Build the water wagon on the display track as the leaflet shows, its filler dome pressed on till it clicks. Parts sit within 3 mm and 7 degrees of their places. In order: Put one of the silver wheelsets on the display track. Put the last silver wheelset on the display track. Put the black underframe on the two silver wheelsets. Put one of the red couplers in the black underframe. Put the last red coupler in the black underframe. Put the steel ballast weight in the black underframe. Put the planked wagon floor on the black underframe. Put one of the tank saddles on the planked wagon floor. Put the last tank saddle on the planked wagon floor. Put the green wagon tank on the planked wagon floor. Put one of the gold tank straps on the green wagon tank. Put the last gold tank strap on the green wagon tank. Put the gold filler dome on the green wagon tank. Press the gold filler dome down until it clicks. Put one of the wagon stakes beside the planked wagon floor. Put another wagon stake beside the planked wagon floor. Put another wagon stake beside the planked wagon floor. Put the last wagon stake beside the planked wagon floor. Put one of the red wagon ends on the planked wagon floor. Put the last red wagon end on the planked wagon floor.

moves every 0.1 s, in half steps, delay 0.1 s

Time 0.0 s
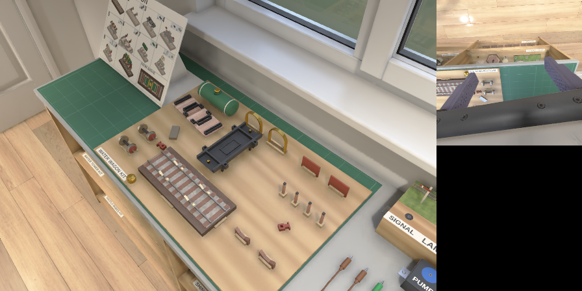C549 R353623410500600500420500560110e272583375

hold
B502498500
B507494500
B515487500
B522480499
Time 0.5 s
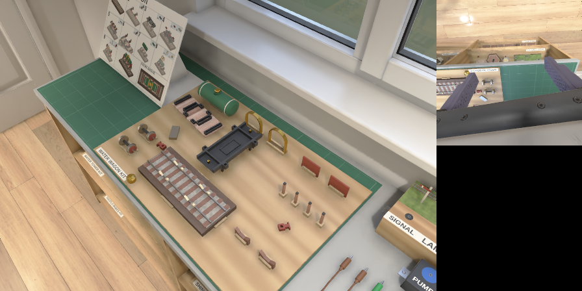C549 R356623411501600500420500560110e275583376

B529473499
B535468499
B540464499
B543461498
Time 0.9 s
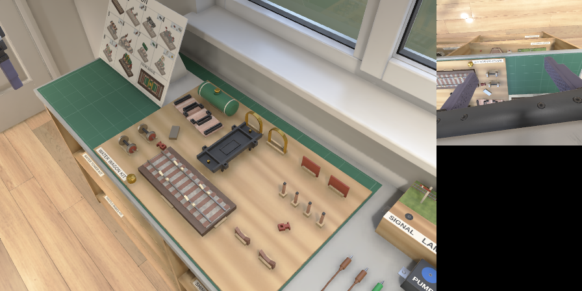C549 R375623414500600500421500561110e294583380

B546459498
B548457499
B548457499
B546458499
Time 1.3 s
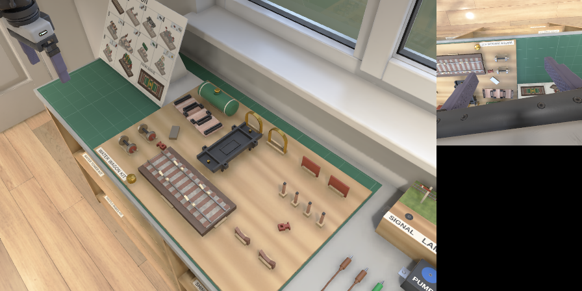C549 R402623418500600500421500561110e320583384

B544460498
B541463498
B536468499
B530473499
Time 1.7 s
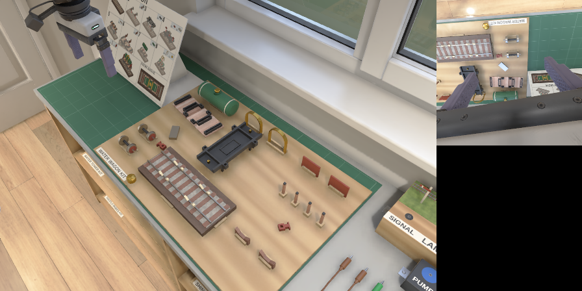C549 R425624422500600500421500561110e343582388

B524478499
B517484499
B510491500
hold
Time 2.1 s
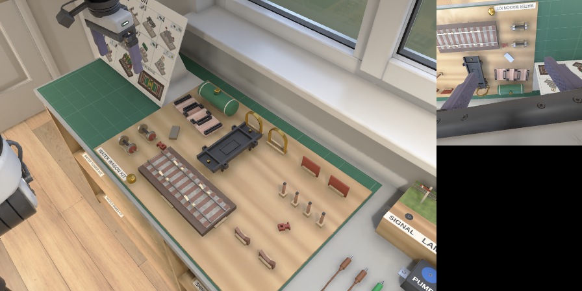C549 R436624424500600500421500562110e354582390

hold
hold
hold
hold
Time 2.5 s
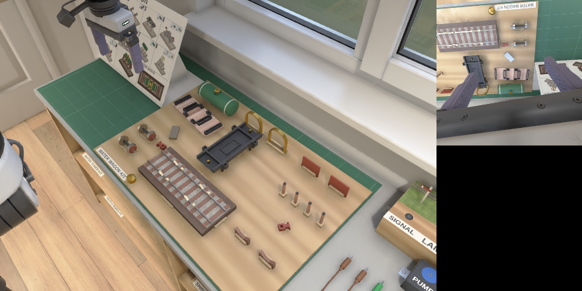C549 R435623424500600500421500562110e354582390

R499522506500502500480
R498548510500506500500
R497576516500508500500
R496592520500508500500e494544511
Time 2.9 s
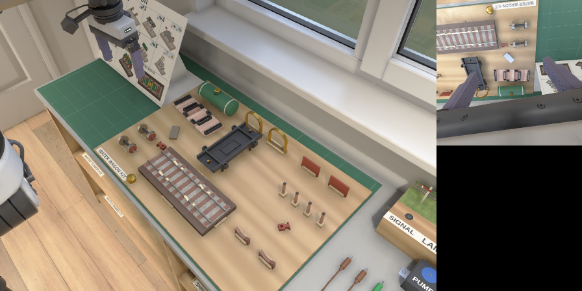C549 R435632426500600500423500564092e353588392

R497604524500506500500e494548511
R497608524500506500500e496552511
R497610524500506500500e498556512
R496610524500506500500e496558509
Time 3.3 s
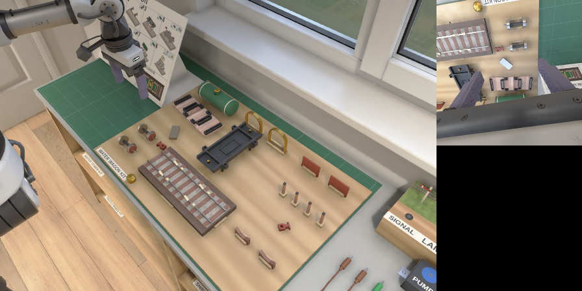C549 R435654430500600499426501568090e352598394

R495610526502506500500e502556511
R496608524502506500500e502556509
R498600522500506500500e503548507
R499588518500506498500
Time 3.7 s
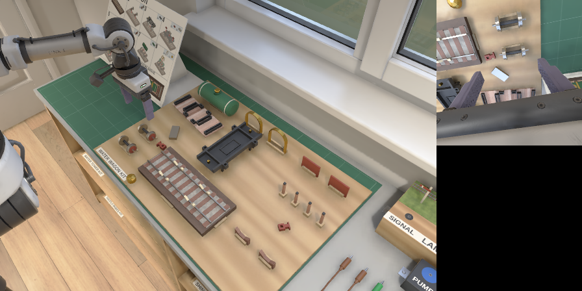C549 R434677435500600499429500571090e353610396

R497570514500506500500
R498552510502506500500
R499528506
hold
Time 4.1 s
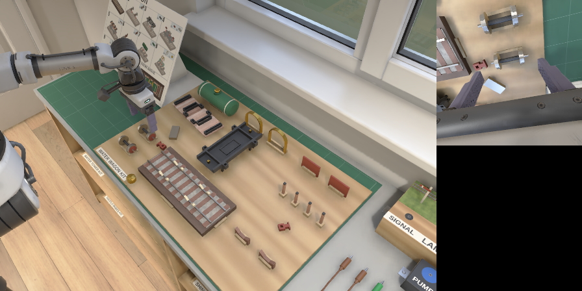C549 R433688437500600500432500573090e354616397

R500500500500500500500
R500498500
R500502500
R498516500
R498532500
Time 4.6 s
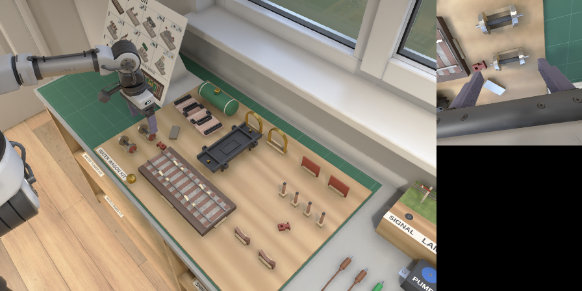C549 R433689437500600500432500574090e354617397

R500536500
R500532500e502512500
R500526500e502508500
R500522500e500504500
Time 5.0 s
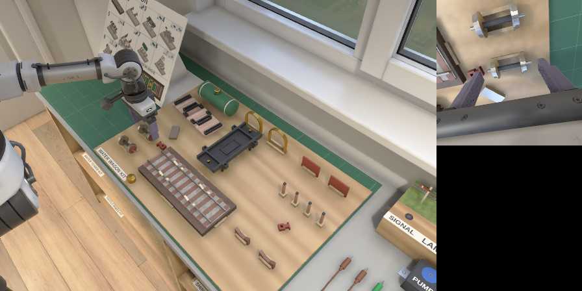C549 R433696437500600500432500574090e354620397

R500520500e502510500
R500514500e502508500
R500508500
hold
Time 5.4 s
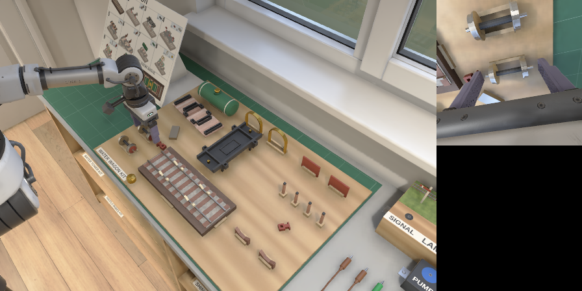C549 R433699437500600500432500573090e355621397

hold
R500500500500500500482
hold
hold
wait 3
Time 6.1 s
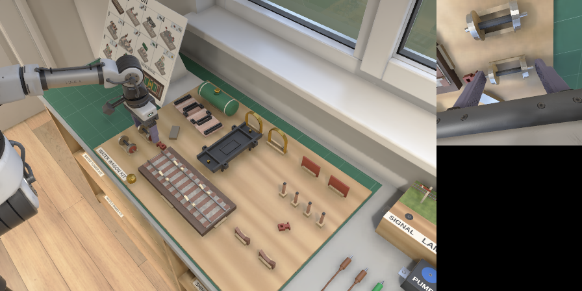C549 R433699437500600500432500574076e355621397

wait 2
R500492500
R500482498500498500500
R505468493500484500500
R511460484500470500500
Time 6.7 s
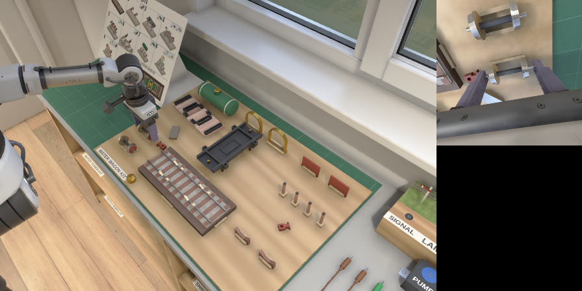C549 R433697437500600500431500572075e354620397

R520460471500462500500
R526466460500460500500e507484505
R534470451500460500500e511484508
R537474444500460500500e513490509
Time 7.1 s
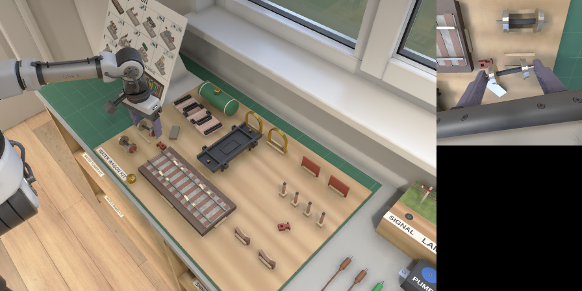C549 R438689431500600500414500551075e355617398

R542480439498460500500e516498511
R545484435498460500500e522500514
R545488433500460500500e527500517
R546486431500460500500
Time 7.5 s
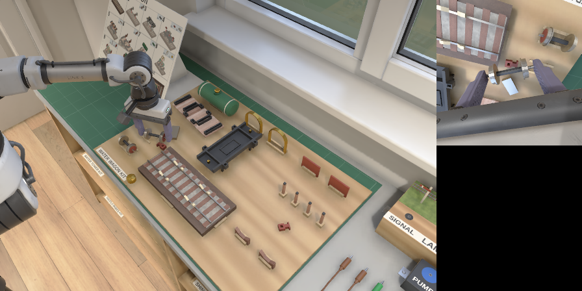C549 R447685418500600500403500525075e360616401

R546490429500460500500
R548490430498460500500
R548496430498460500500
R548496432500460500500
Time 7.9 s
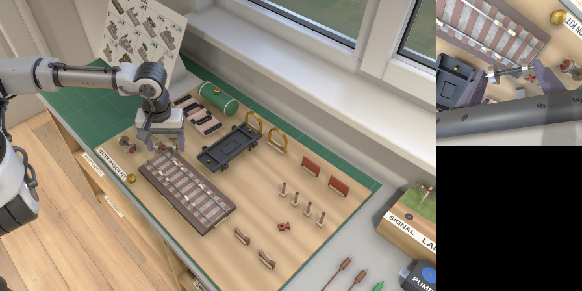C549 R457683404500600500400500497075e368618405

R546498431500460500500e553504522
R543502435500460500500
R541504436500460500500
R540508440500460500500
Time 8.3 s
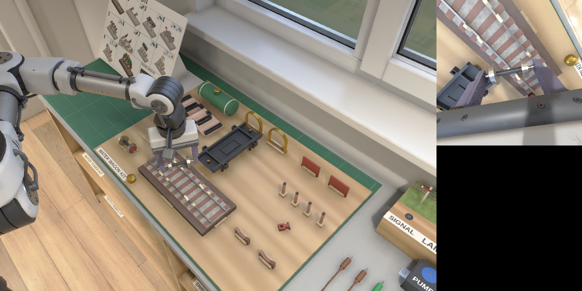C549 R466683390500600500405500469075e380620410

R536510448500460500500
R531512455498460500500
R523516466500460500500
R515520476500464500500
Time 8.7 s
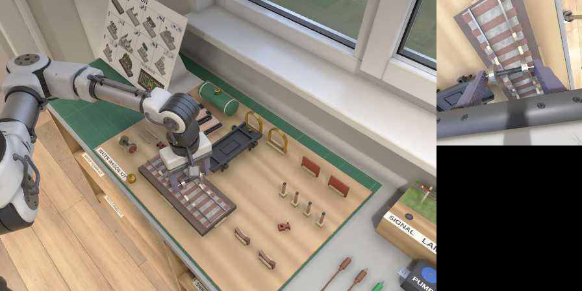C549 R473685380500600499418499443075e390624412

R509520487500476498500
R503518496e500506498
R500512500
hold
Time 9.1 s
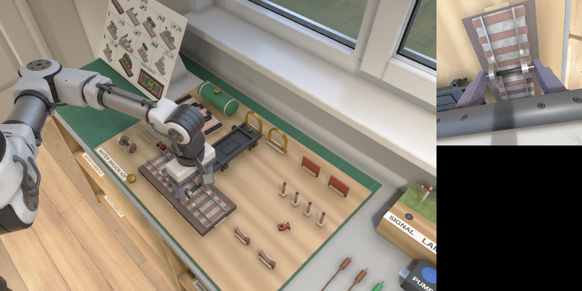C549 R475689377500600500427500432075e391626412

hold
hold
R500502498
R500508498500500502500
R500512498
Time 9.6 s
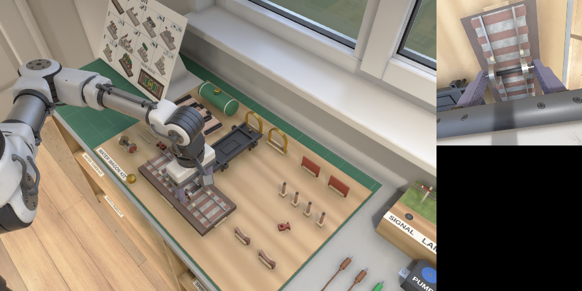C549 R475690377500600500427500432075e392627412

R500512500
R500510500
R500508500
hold
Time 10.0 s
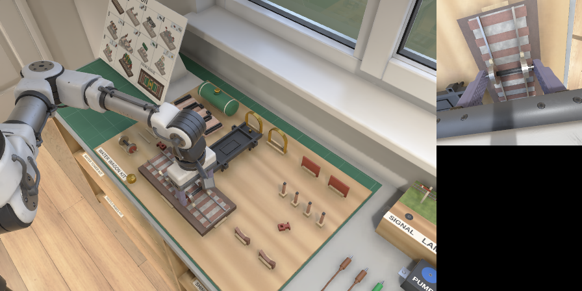C549 R475692377499600500427499432075e392628411

hold
hold
R500500500500500500511
hold
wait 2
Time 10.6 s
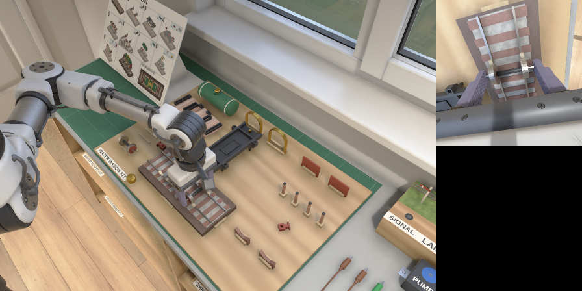C549 R475693377499600500427499432075e392628411

hold
hold
R500488500
R500464500
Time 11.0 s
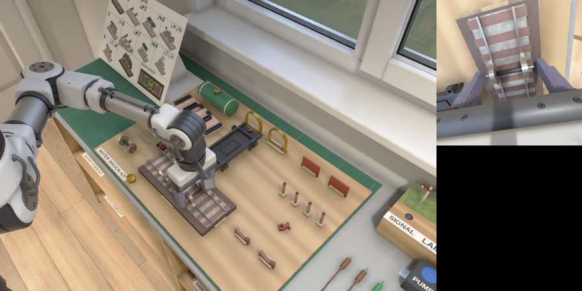C549 R475692377499600499427499432086e392628411

R497454504500508500500
R490464508500524500500
R478478518500536500504e470474498
R468486529500540500500e456476494
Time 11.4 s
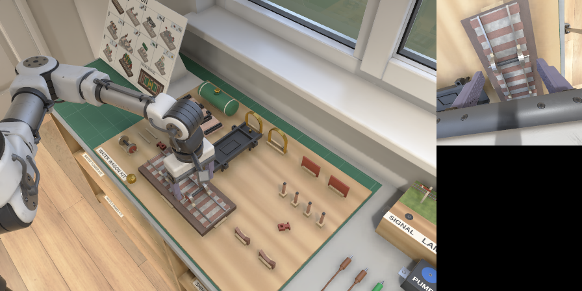C549 R473684379500600500418500443086e389623412

R458490537500540500500e441480489
R453494542500540500500e436486484
R448496547500540500500e433484479
R446498551500540500500e427482476
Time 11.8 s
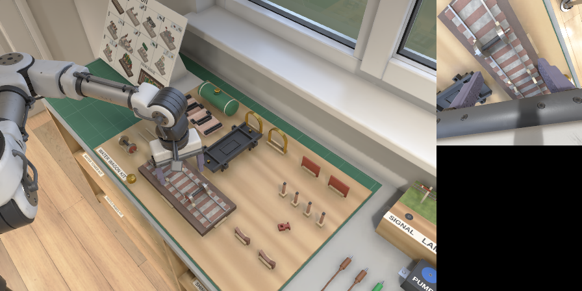C549 R462683388500600500404500473090e376620408

R441500554500540500500
R439502556500540502500
R439502556500538502500
R439506556500540500500
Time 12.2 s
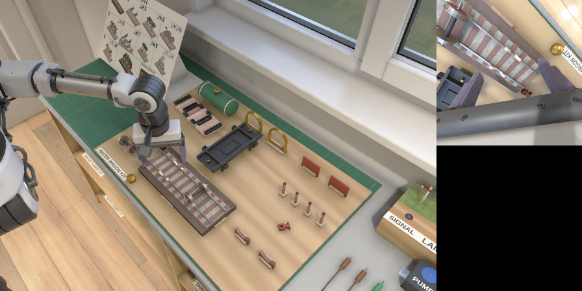C549 R451683398499600500400499497090e361617402

R438506557500540500500e440488462
R438506557500540500500e446484465
R439508556500540500500e451484466
R441510554500540500500
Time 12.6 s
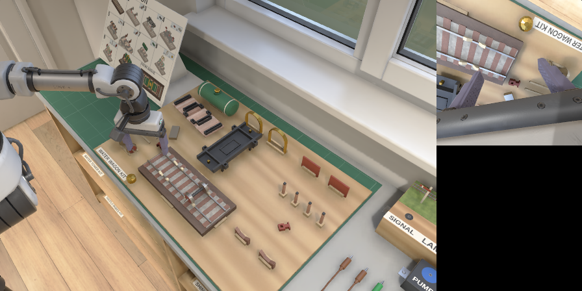C549 R438685410500600499403500525090e350615394

R443504552500540500500
R446508549500540500500
R451510546500540500500
R456510540500540500500e479492484
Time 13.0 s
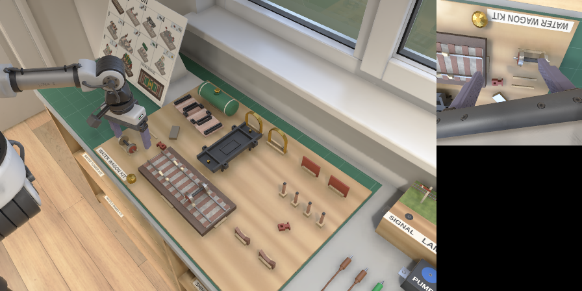C549 R426686420500600499414501551090e343615388

R463508532500540500500
R475508524502540500500
R485508513502532500500
hold
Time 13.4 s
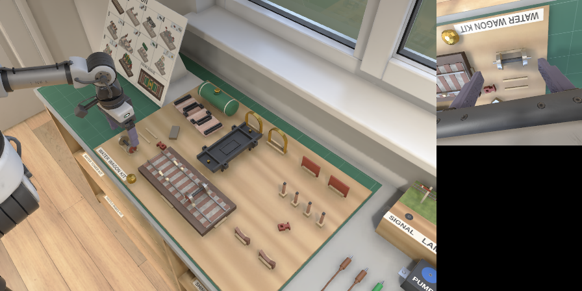C549 R420688425500600500432500573090e341614386

R498500502500504500500
hold
hold
R502518500
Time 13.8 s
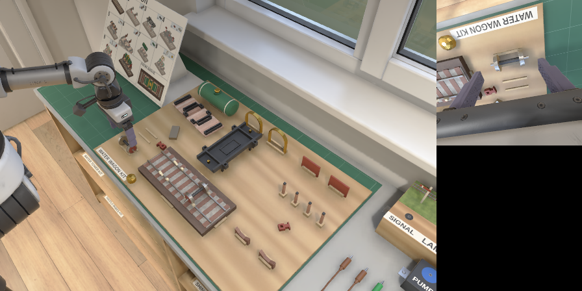C549 R420688425500600500432500574090e341614385

R502534500
R500538500
R500532500
R500528500
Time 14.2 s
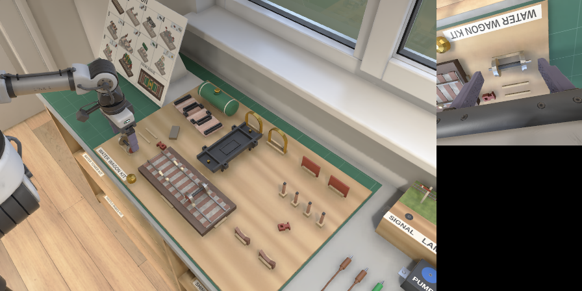C549 R420695425500600500432500574090e341618386

R500526500
R500522500e502502502
R500516500e504504503
Re500502500
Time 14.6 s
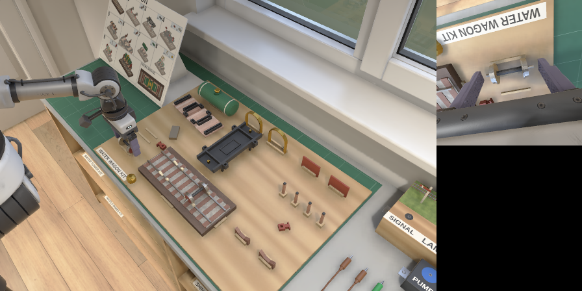C549 R421700425500600500432500574090e342620386

R500502500
hold
R500500500500500500482
hold
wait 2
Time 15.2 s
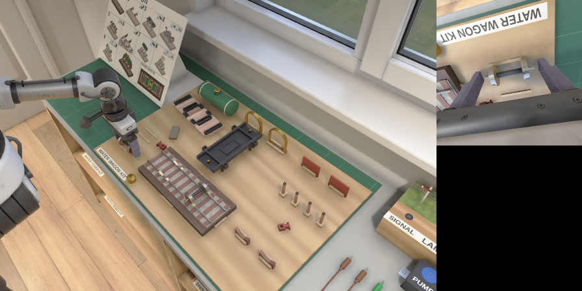C549 R420700425500600500432500574090e342620386

hold
hold
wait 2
R500492500500500500496
R500484500500498500500
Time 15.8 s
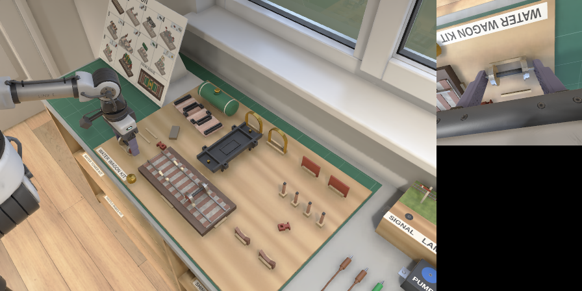C549 R420700425500600500432500574075e342620386

R505472497500484500500
R510466492500470500500
R517466487500462500500
R524472480500460500500
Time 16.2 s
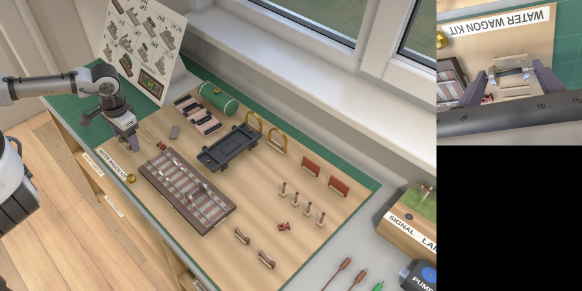C549 R422694424500600500423500563075e342618386

R529476475500460500500e514494513
R533478474500460500500e515494515
R536480472500460500500e521496518
R538484471498460500500e519502518
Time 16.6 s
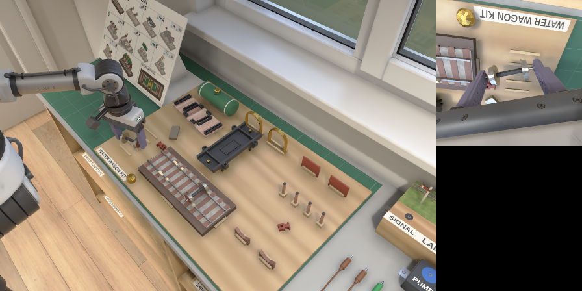C549 R428689419500600500408500539075e345617389

R539488467498462500500e525500521
R541488467500462500500e525502521
R541488467500460500500
R541490467500460500500
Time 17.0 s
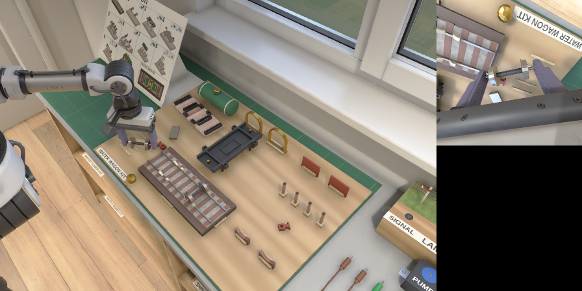C549 R436686413500600500401500512075e350618394

R541496467500460500500
R541496467500460500500
R540498469500460500500
R540498469500460498500e535508521
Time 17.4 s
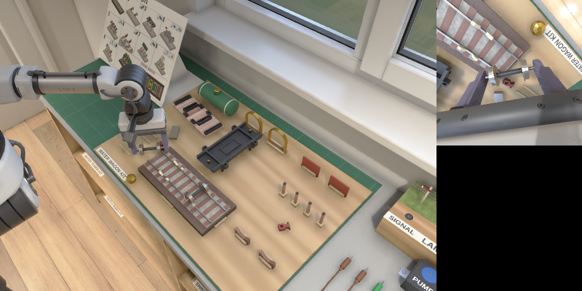C549 R445685406500600500401500483075e356620398

R538500471500460498500e533508519
R534502472500460500500e531510518
R529506475500460500500e530512516
R526510479500462500500
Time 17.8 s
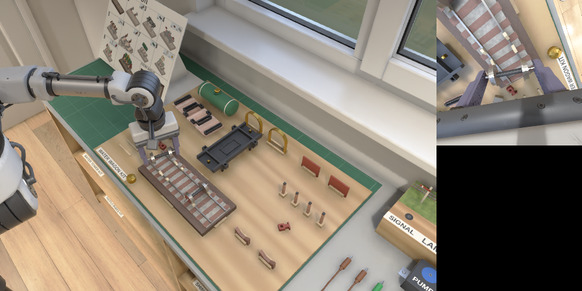C549 R453685400500600500410500456075e363622402

R521512484498462500500
R514514488498462500500
R507516495500476500500
R502518498
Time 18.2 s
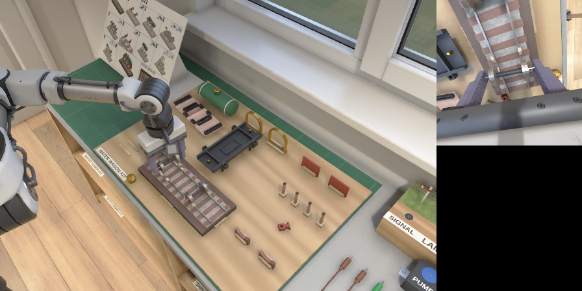C549 R457688397500600499425500433075e366626404

hold
R500504500
hold
hold
hold
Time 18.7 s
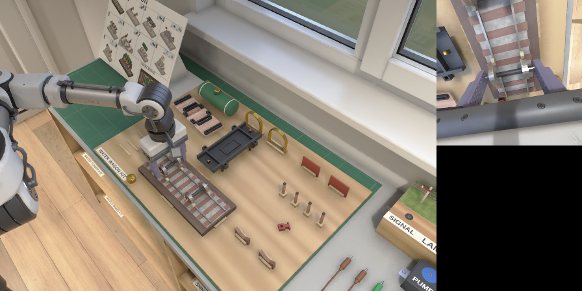C549 R457690397500600499426500433075e367627404

R500504500500498500500
R500510500
R500512500
R498512502
R498510502
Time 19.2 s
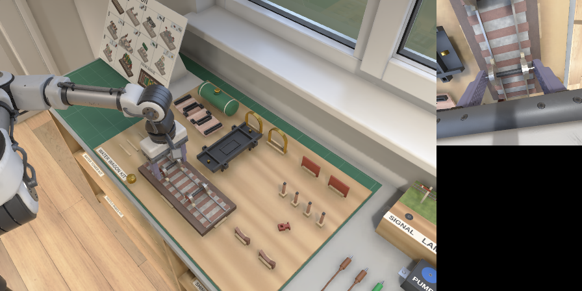C549 R457692397500600499427500432075e366628403

R500508500
hold
R500502500
hold
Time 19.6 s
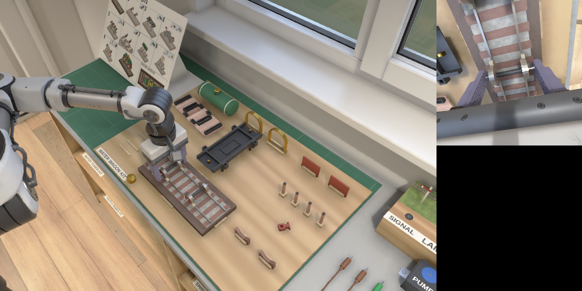C549 R456693397500600500427500432075e367629403

hold
hold
hold
R500500500500500498511
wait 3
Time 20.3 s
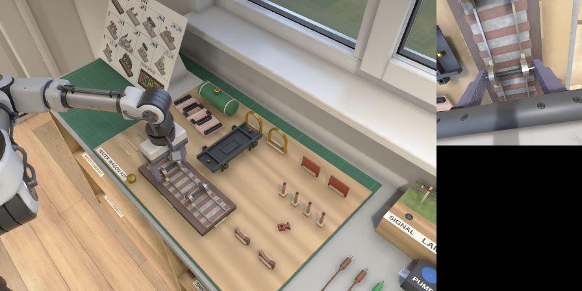C549 R456693397501600500427501432075e366629403

hold
hold
R500494500
R500484500
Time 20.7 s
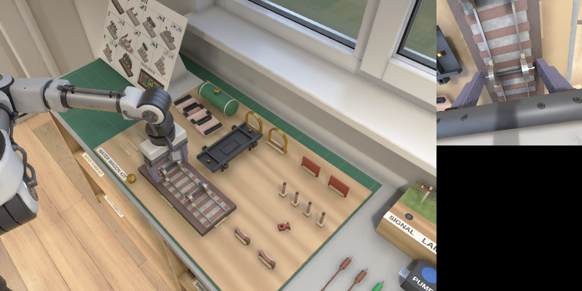C549 R456693397501600500427501432086e366629403

R500474500e504482503
R500466500e503474505
R504466501500508502500e507478507
R507474503500524500500e511484506
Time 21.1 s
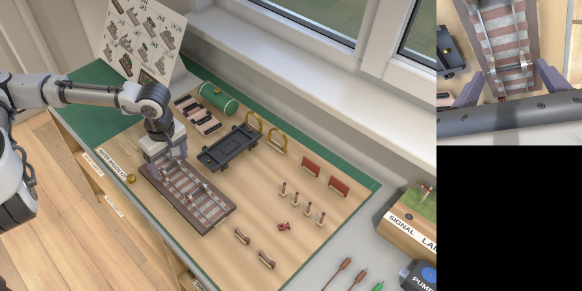C549 R456688397501600500426501432086e366625404

R515482507500536500500
R522486512500540500500
R532490516500540500500
R537494517500540500500
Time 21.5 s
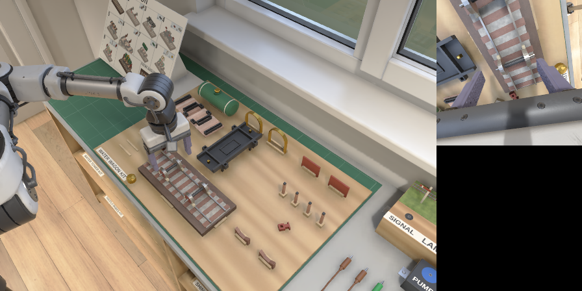C549 R460684399501600499412500453086e371622406

R539496520500540500500
R541496522500540500500e540486516
R545498523500538500500
R547498521500538500500
